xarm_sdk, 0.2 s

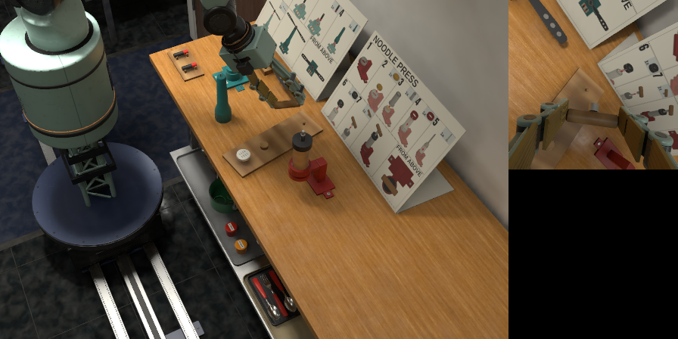R 531 -467 943, 45 -24 -86, 57 -67 48, 83. Camera -124 -1591 2241, 28 56 -78, 90 -44 0
arm.set_servo_cartesian([530.7, -467.5, 943.5, 150.6, -9.6, 45.8])
arm.set_gripper_position(403)

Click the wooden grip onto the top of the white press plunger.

arm.set_servo_cartesian([521.0, -491.7, 972.5, 144.3, -0.1, 61.4])
arm.set_gripper_position(342)
